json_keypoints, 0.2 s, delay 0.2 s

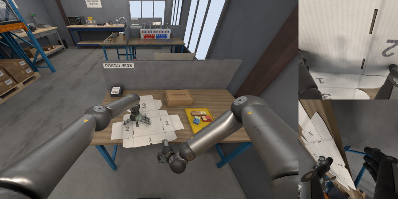R 444 -100 25, 61 15 -78, -79 13 -60, 80, tips 0 -50 145, 23 48 146, 0 48 146, -23 48 146. L 677 86 -2, 12 0 -99, -11 99 -1, 126, tips 0 104 124, 23 -105 126, 0 -104 128, -23 -102 129. Base. Camera 139 -2 746, 75 -2 -66, -3 -100 0
{"right": {"points": [371.1, -117.5, 118.5, 483.9, -105.9, 54.8, 404.5, -93.2, -4.8], "thumb": [0.0, -50.1, 145.0], "index": [23.0, 47.7, 146.4], "middle": [0.0, 47.7, 146.4], "ring": [-23.0, 47.7, 146.4]}, "left": {"points": [662.8, 86.2, 116.8, 669.2, 159.0, -3.1, 684.6, 13.7, -1.5], "thumb": [0.0, 103.6, 124.1], "index": [23.0, -105.3, 126.1], "middle": [0.0, -103.5, 127.8], "ring": [-23.0, -102.5, 128.7]}, "base": [0.0, 0.0, 0.000]}

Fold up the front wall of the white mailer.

{"right": {"points": [371.3, -118.4, 118.5, 484.0, -106.7, 54.7, 404.7, -94.0, -4.8], "thumb": [0.0, -49.3, 145.0], "index": [23.0, 47.4, 146.4], "middle": [0.0, 47.4, 146.4], "ring": [-23.0, 47.4, 146.4]}, "left": {"points": [649.0, 76.2, 109.9, 654.1, 152.1, -8.2, 644.2, 6.4, -12.0], "thumb": [0.0, 102.3, 124.8], "index": [23.0, -99.1, 130.2], "middle": [0.0, -101.5, 128.6], "ring": [-23.0, -102.7, 128.5]}, "base": [-0.1, -0.1, 0.000]}
